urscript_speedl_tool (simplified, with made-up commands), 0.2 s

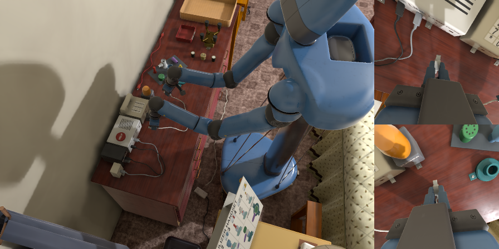R -146 1389 999, -22 97 15, 55 -1 84, 13. L -217 1389 773, -17 99 0, 1 1 100, 13. Base. Camera 1470, -2 87 49, 100 3 0

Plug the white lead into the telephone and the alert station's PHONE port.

right: speedl(in_tool([0.044, -0.244, 0.037, 0.15, 0.01, -0.65]), a=5)
right: rq_move(255)
left: speedl(in_tool([0.128, -0.091, 0.059, -0.12, 0.03, 0.69]), a=5)
left: rq_move(255)
set_base([0.000, 0.000, 0.00])
